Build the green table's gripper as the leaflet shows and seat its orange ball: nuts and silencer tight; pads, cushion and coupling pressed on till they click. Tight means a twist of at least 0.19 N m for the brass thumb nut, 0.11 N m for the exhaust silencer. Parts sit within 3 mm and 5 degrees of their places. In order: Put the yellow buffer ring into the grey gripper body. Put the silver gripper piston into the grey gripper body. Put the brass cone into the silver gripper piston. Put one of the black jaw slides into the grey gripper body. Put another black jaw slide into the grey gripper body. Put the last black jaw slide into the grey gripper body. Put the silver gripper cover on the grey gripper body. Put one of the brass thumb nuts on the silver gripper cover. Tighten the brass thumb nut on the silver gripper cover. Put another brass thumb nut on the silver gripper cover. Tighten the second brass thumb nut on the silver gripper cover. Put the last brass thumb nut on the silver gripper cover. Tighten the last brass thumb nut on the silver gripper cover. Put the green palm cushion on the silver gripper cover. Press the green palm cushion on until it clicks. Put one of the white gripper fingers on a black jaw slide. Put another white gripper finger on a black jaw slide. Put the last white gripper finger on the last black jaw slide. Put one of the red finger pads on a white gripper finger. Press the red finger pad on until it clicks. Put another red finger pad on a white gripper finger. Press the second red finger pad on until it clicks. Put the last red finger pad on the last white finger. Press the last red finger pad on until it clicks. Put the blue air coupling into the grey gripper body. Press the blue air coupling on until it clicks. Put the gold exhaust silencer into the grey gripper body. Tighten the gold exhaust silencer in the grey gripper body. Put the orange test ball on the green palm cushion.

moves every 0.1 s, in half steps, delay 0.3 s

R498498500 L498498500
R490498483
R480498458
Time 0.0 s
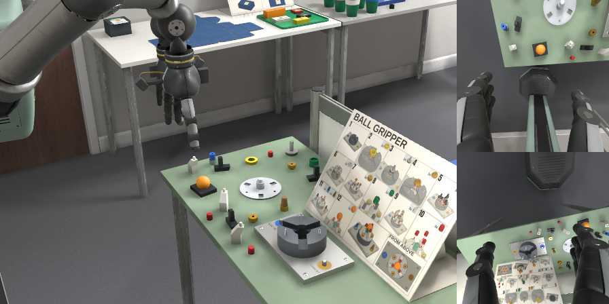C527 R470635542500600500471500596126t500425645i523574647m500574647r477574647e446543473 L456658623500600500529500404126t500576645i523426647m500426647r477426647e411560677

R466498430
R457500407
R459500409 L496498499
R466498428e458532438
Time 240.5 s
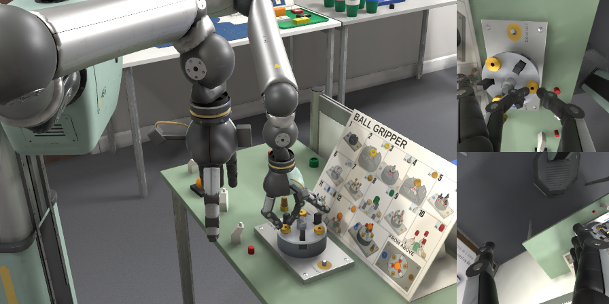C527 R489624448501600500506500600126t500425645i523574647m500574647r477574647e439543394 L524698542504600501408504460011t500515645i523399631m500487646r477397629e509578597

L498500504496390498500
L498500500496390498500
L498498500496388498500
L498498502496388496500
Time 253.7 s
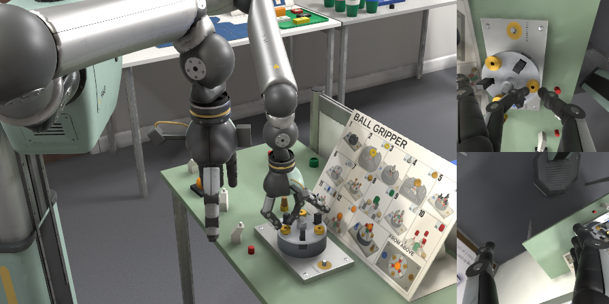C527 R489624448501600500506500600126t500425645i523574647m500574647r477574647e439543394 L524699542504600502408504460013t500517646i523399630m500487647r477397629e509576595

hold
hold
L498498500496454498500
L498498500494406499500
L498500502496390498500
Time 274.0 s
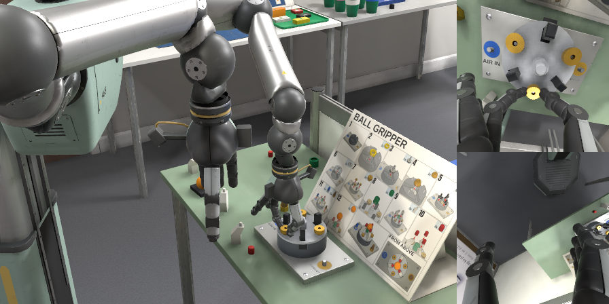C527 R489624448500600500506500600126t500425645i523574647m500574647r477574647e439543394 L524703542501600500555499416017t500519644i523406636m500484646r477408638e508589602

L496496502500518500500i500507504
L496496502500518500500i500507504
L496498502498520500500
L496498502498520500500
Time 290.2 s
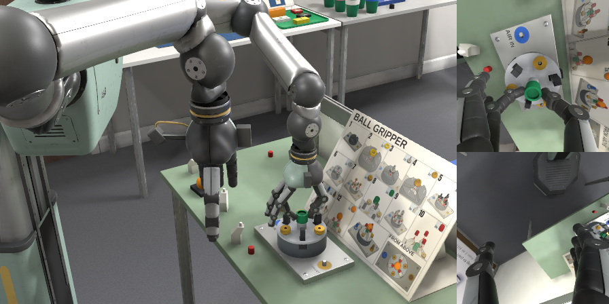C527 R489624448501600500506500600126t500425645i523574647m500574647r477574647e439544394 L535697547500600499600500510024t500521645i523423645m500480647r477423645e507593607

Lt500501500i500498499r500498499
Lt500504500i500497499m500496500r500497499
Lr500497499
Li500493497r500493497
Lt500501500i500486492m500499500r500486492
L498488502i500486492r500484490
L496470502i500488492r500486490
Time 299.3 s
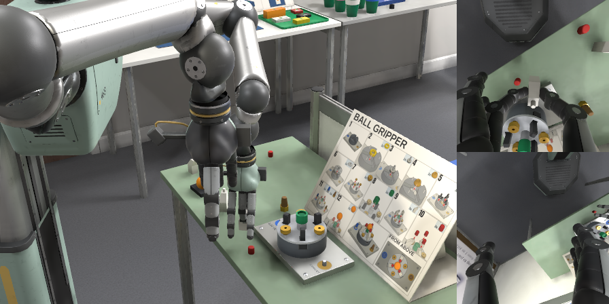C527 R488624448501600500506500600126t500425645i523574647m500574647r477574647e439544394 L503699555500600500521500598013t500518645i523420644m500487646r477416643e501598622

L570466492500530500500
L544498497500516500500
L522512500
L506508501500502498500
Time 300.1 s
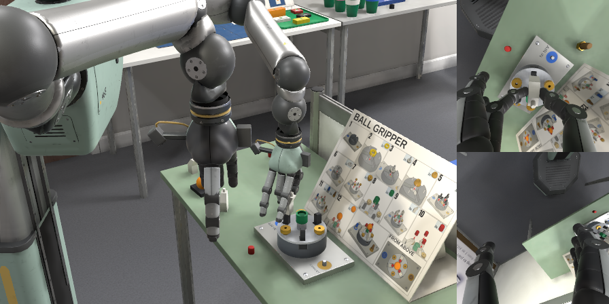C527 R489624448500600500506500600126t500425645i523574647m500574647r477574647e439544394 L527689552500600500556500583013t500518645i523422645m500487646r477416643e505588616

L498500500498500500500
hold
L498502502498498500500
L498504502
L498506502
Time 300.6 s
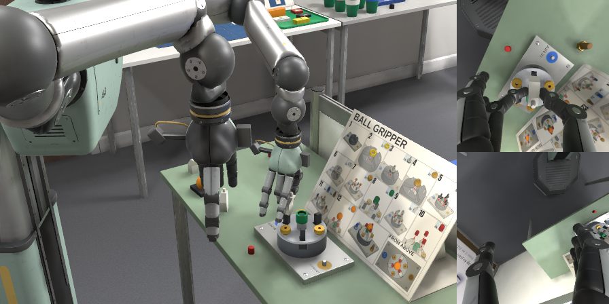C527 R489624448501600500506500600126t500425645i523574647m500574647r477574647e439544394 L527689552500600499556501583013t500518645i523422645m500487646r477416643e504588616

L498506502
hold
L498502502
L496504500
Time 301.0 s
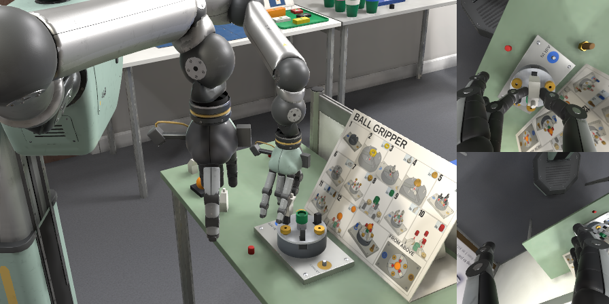C527 R488624448501600500506500600126t500425645i523574647m500574647r477574647e439544394 L527690552500600498556501583013t500518645i523422645m500487646r477416643e504589617

L496506500e502498496
L498508500
L500508500
L498510502
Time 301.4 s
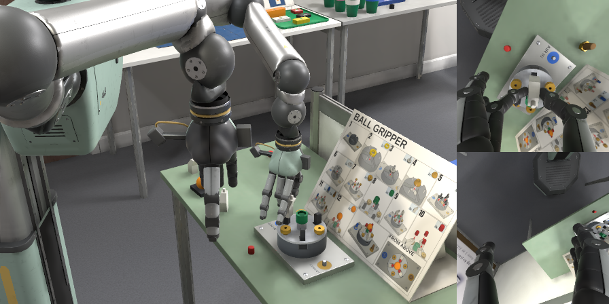C527 R489624448501600500506500600126t500425645i523574647m500574647r477574647e439544394 L527691552500600498556501583013t500518645i523422645m500487646r477416643e504589616

L498510502
L498508502
L498508500
L498508500
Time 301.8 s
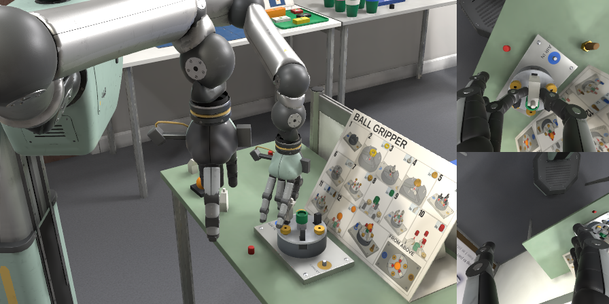C527 R489624448501600500506500600126t500425645i523574647m500574647r477574647e439544394 L527693552500600498556501583013t500518645i523422645m500487646r477416643e504590616

L498510500
L498508500
L498506502
L498504502
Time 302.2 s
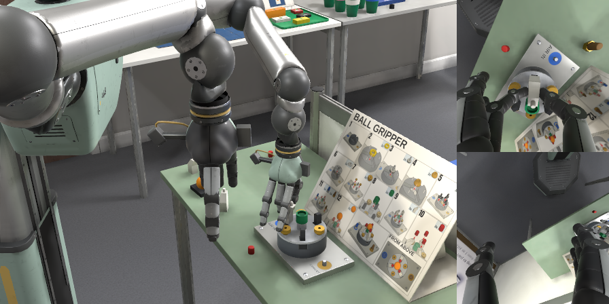C527 R489624448501600500506500600126t500425645i523574647m500574647r477574647e439544394 L527695552500600498556501583013t500518645i523422645m500487646r477416643e504591615

L498498502
hold
hold
hold
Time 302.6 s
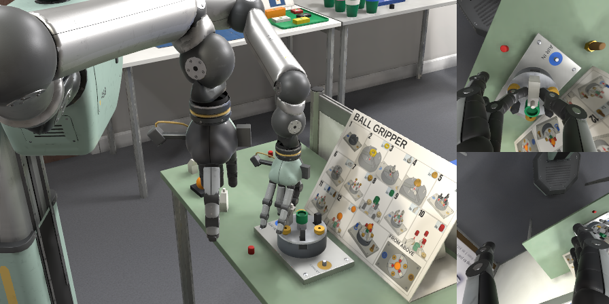C527 R488624448501600500506500600126t500425645i523574647m500574647r477574647e439544394 L527697552500600498556501583013t500517644i523422645m500487646r477416643e504592615

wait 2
L498500500t500490496m500515494r500496497
Lt500496499m500506498r500498499
Lt500501500m500499500r500499500
hold
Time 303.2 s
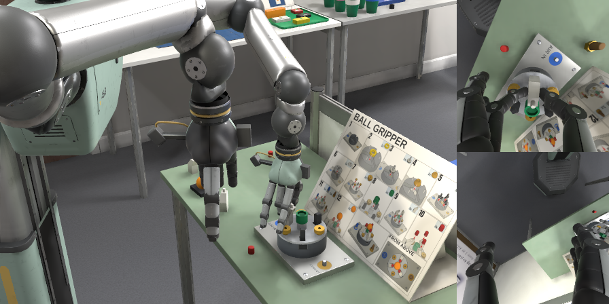C527 R488624448501600500506500600126t500425645i523574647m500574647r477574647e439544394 L527697552500600498556501583013t500517644i523422645m500487646r477416643e504592615

Lt500501500
L496496502500502500500t500501500m500499500r500501500
L493474507500504500500t500503500i500496498m500496500r500497498
L484454518500512500500t500507500i500490495m500492500r500492495
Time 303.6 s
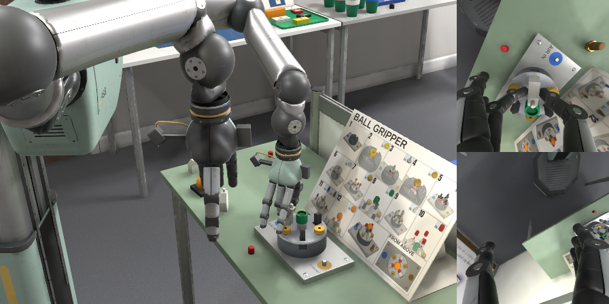C527 R489624448501600500506500600126t500425645i523574647m500574647r477574647e439544394 L527697552500600498556501583017t500519645i523422645m500485647r477416643e504592615

L457464547500532500500t500505500i500486492r500487491
L430486576500552500500t500503500i500487491m500496500
L416504592500570500500i500488491r500495496
L416512594500578500500i500490492r500496497
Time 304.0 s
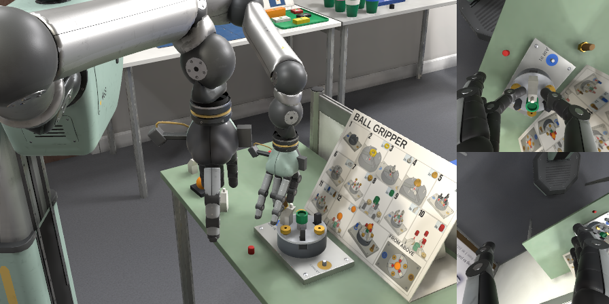C527 R489624448500600500506500600126t500425645i523574647m500574647r477574647e439544394 L524691554500600498562501578026t500523645i523415642m500480647r477411640e504589618

L414518594500582500500e442492581
L415518590500580500500i500496497r500496497
L419518587502572500500i500497498r500496496
L422522581502560500500r500496496
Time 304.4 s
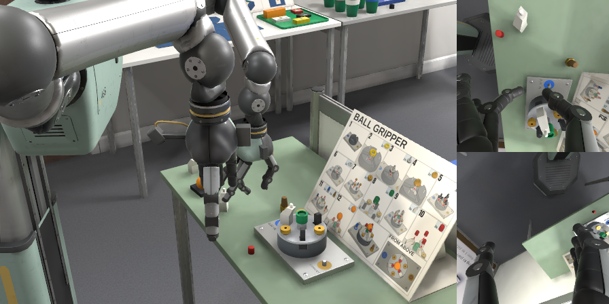C527 R488623449501600500506500600126t500425645i523574647m500574647r477574647e439544394 L506692574500600499594500535030t500525645i523401632m500477647r477405636e494587636

L444530556500536500500
L469534532500516502500r500494495
L487522513
Lr500494494
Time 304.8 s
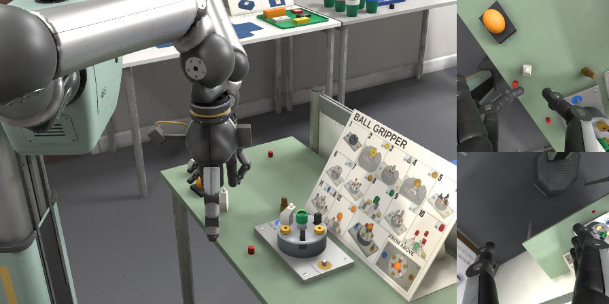C527 R488623449501600500506500600126t500425645i523574647m500574647r477574647e439543394 L489697592500600500599500486030t500525645i523397629m500477647r477403634e478587653

Lr500497497
L498498500
L498502500500500498500r500498498
L498522502500502498500
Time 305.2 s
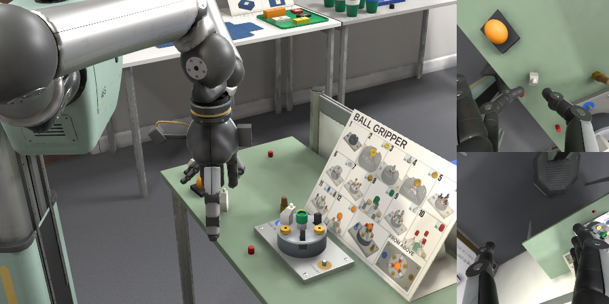C527 R489624449500600500506500600126t500425645i523574647m500574647r477574647e440543394 L487701595499600500598501482030t500525645i523397629m500477647r477399631e474589656

L498542502500504498500
L500548500
L498542500
L498524500
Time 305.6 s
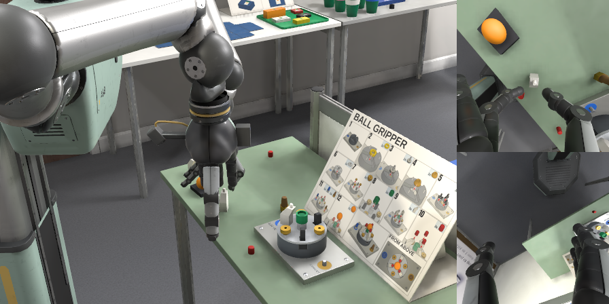C527 R488623449501600500506500600126t500425645i523574647m500574647r477574647e439543394 L487704595500600500598500481030t500525645i523397629m500477647r477400632e474590656

hold
hold
hold
hold
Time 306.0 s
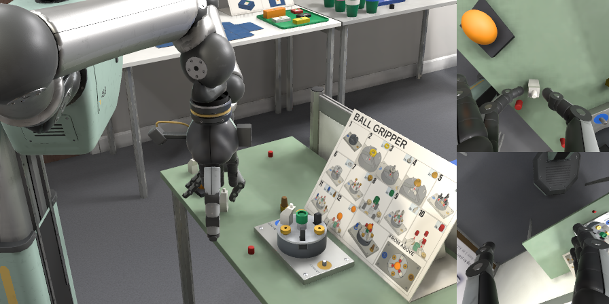C527 R489624449500600500506500600126t500425645i523574647m500574647r477574647e439543394 L487712595501600500598500480030t500525645i523397629m500477647r477400632e476595654

Lt500497500m500503500
Lt500495500m500505500
Lm500505500
Lt500495500m500505500
Lt500495500m500505500
Lt500495500m500505500
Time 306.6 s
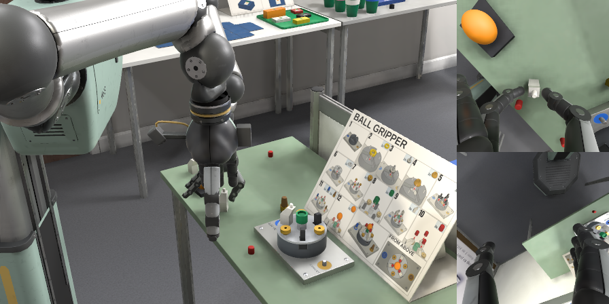C527 R489624449500600500506500600126t500425645i523574647m500574647r477574647e439543394 L487712595501600500598499480026t500523645i523397629m500479647r477400632e475595654

Lt500498500m500502500
Lt500496498i500501501m500507497r500498498
Lt500492497i500504503m500514494r500501501
Lt500488495i500507506m500520491r500504503
Li500506505m500518492r500506505
Lt500487495i500506505m500518492r500506505
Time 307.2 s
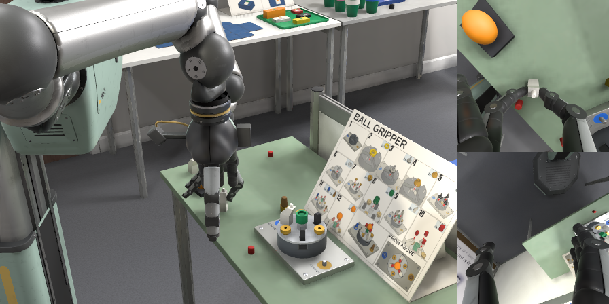C527 R489624449501600500506500600126t500425645i523574647m500574647r477574647e439543394 L487712595501600500598499481015t500518645i523398630m500485647r477401632e475595654

Li500506505r500507505
Li500507505r500505503
hold
L498484498
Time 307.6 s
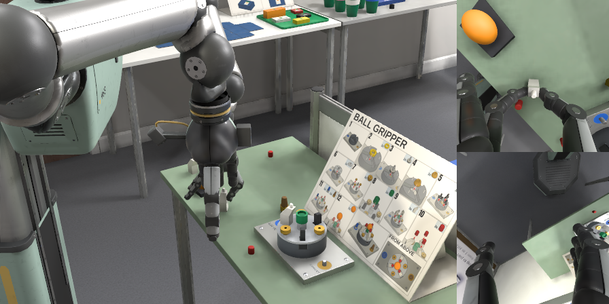C527 R489623449500600500506500600126t500425645i523574647m500574647r477574647e439543394 L487712595501600500598499481013t500517644i523405636m500486646r477407637e475595654

L499460494i500503502r500497498
L504446467
L508446429500498500500
L515452400
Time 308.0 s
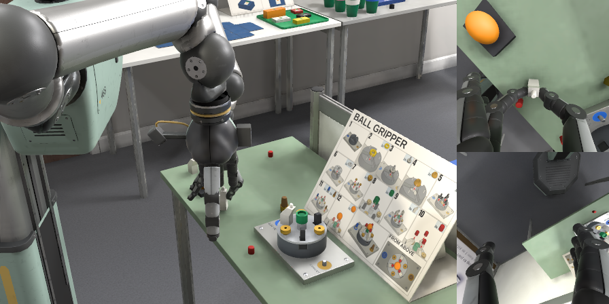C527 R489624449500600500506500600126t500425645i523574647m500574647r477574647e439543394 L487709595501600500598499480013t500517644i523411640m500486646r477415643e475594655

L518462385500496502500e594492399
L525466383500494500500
L540466387500494500500
L560468403500494500500
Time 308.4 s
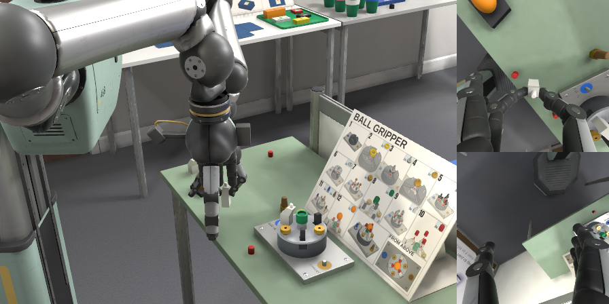C527 R488623449501600500506500600126t500425645i523574647m500574647r477574647e439543394 L490698578501600499598499482013t500517644i523413641m500486646r477415642e485591646

L582470421500494500500
L597472435498496500500
L606472442498496500500e524478439
L607474448498496500500e521478437
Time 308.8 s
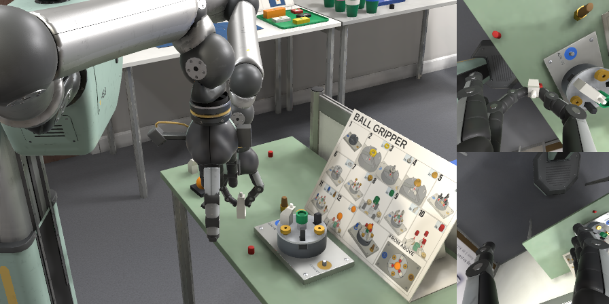C527 R489624448501600500506500600126t500425645i523574647m500574647r477574647e439543394 L501692555500600500599500486013t500517644i523413641m500486646r477415642e501589623

L599478453e517486438
L578492463500498498500
L546514479500498498500
L519522492
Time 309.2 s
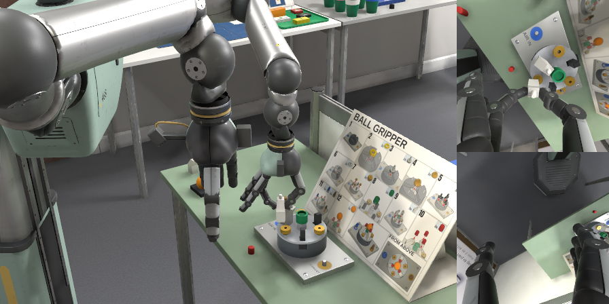C527 R489624448501600500506500600126t500425645i523574647m500574647r477574647e439544394 L524686542499600499599501489013t500517644i523413641m500486646r477415642e507585609

hold
hold
hold
L498500502
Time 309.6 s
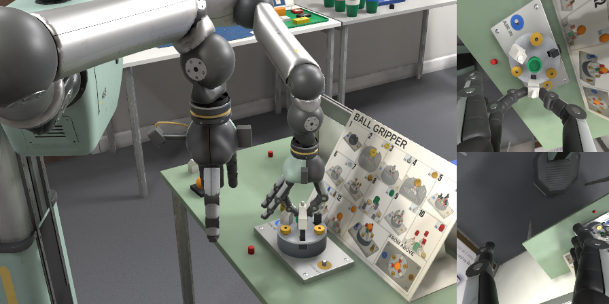C527 R489624448500600500506500600126t500425645i523574647m500574647r477574647e439544394 L534688537499600499600501490013t500517644i523413641m500486646r477414642e509586600

hold
hold
hold
hold
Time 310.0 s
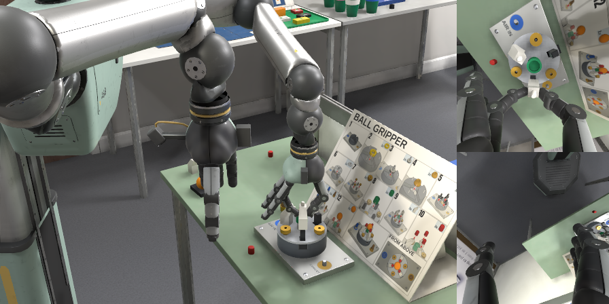C527 R488624448501600500506500600126t500425645i523574647m500574647r477574647e439544394 L534688537500600499600500490013t500517644i523413641m500486646r477414642e509586600

L496498502
hold
hold
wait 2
L498500504500498498500
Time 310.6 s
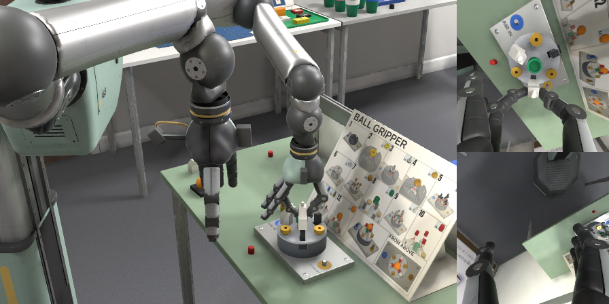C527 R489624448501600500506500600126t500425645i523574647m500574647r477574647e439544394 L534688537500600499600500490013t500517644i523413641m500486646r477414642e509586600

L498502504
L498504502500498500500
L498504502
L498504502
L498504502
hold
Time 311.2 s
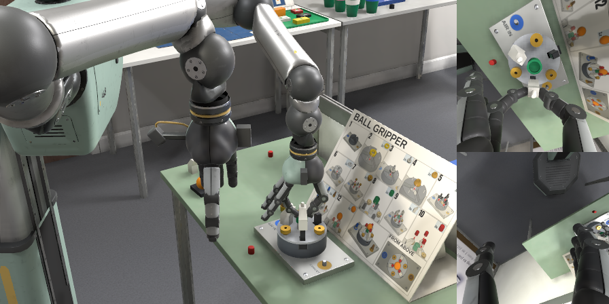C527 R488624448501600500506500600126t500425645i523574647m500574647r477574647e439544394 L534689537500600499600500492013t500517644i523413641m500486646r477414642e509586600

L496502500
L496506500
L498510502
L498508502
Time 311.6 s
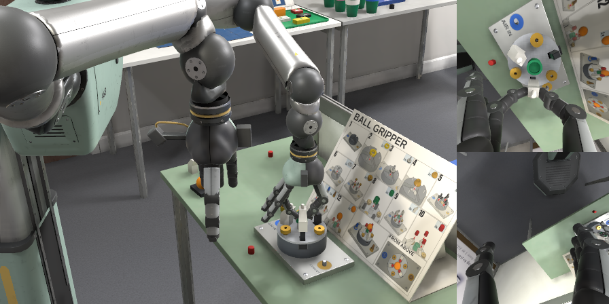C527 R489624448500600500506500600126t500425645i523574647m500574647r477574647e439544394 L534690538500600499600500492013t500517644i523413641m500486646r477414642e509587600

L498508502
L498508502
L498508500
L498508500
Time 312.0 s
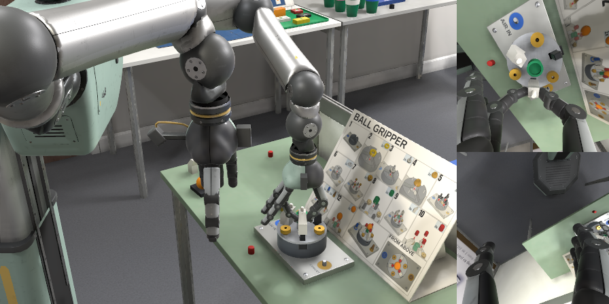C527 R489624448501600500506500600126t500425645i523574647m500574647r477574647e439544394 L533692537500600499600500492013t500517644i523413641m500486646r477414642e509588600

L498510502
L498510502
L496508502
L498506502
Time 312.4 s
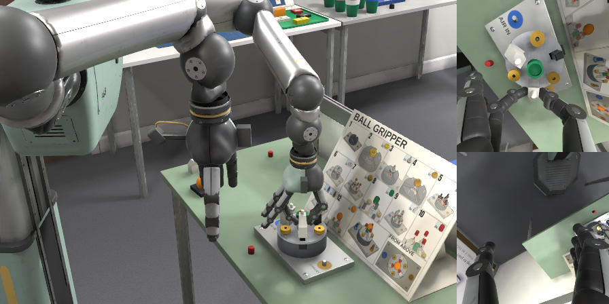C527 R489624448501600500506500600126t500425645i523574647m500574647r477574647e439544394 L534694537500600499600500492013t500517644i523413641m500486646r477414642e509590599

L498504502
L498504502
L498498502
hold
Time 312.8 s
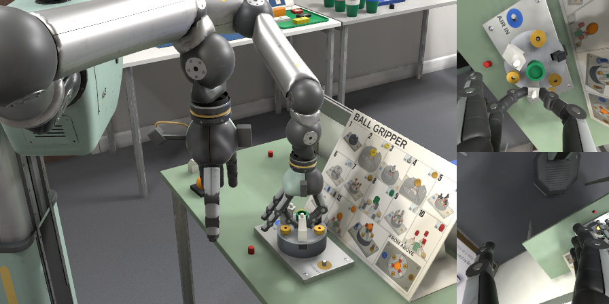C527 R489624448501600500506500600126t500425645i523574647m500574647r477574647e439544394 L534697537500600499600500492013t500517644i523413641m500486646r477414642e509591599

hold
hold
hold
hold
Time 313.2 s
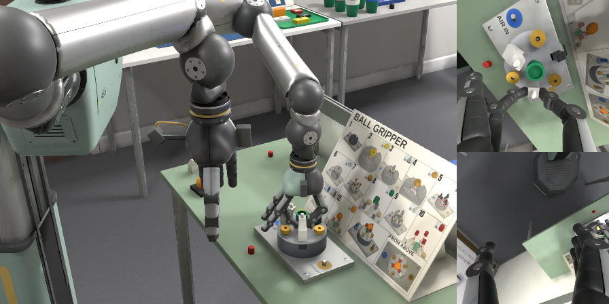C527 R489624448501600500506500600126t500425645i523574647m500574647r477574647e439544394 L534697537500600499600500492013t500517644i523413641m500486646r477414642e509591599

L498500502t500493497m500510496r500499499
Lt500499500m500501500r500499500
Lt500501500m500499500
Lr500499499
Lt500501500
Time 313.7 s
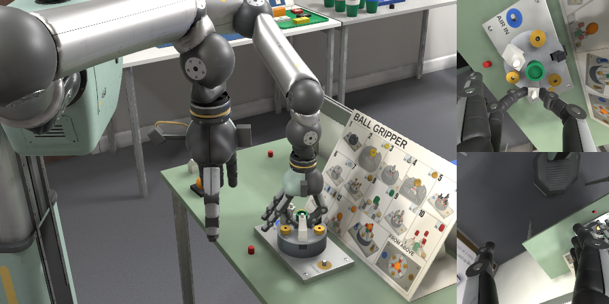C527 R488624448501600500506500600126t500425645i523574647m500574647r477574647e439544394 L534697537500600499600500492014t500517644i523413641m500486646r477414642e509591599

L496496502t500501500m500499500
L498472502t500505500i500499499m500495500r500498499
L495444507t500507500i500492494m500493500r500492495
L477436533500496500500t500505500i500491494r500488492
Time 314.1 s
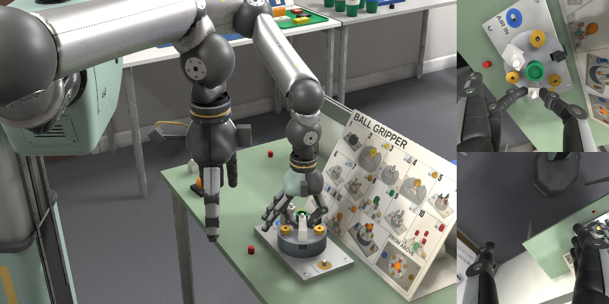C527 R489624448501600500506500600126t500425645i523574647m500574647r477574647e439544394 L534697537500600499600500492017t500519645i523413641m500484646r477414642e509591599

L461444563500492500500i500489492m500497500r500492494
L445472587500486500500i500491493r500495496
L437498602500484500500i500494495r500496497
L433510606500482502500
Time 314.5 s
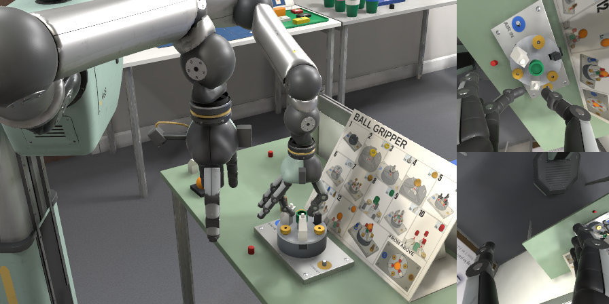C527 R489624448500600500506500600126t500425645i523574647m500574647r477574647e439544394 L532687540501600499600499493028t500524645i523407637m500478646r477407637e508586604

L433512604500480502500i500498498r500496497e448502598
L435512602500478502500r500496496e442502593
L433512602502476502500r500496496e434504592
L433512602502476500500i500497498e423508589
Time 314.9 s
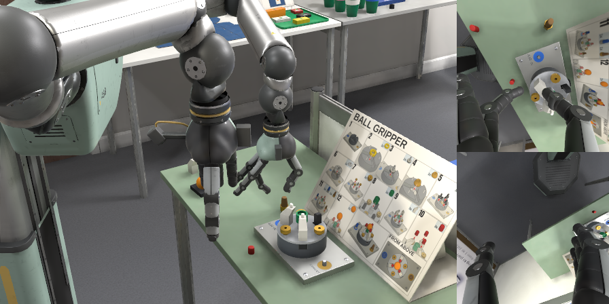C527 R488623449501600500506500600126t500425645i523574647m500574647r477574647e439544394 L519685561501600499600499505030t500525645i523399631m500477646r477402634e500585627

L433512604500476500500r500498498e411504586
L433514604500476502500i500498498
L435512602500476500500
L435512602500476500500r500497498
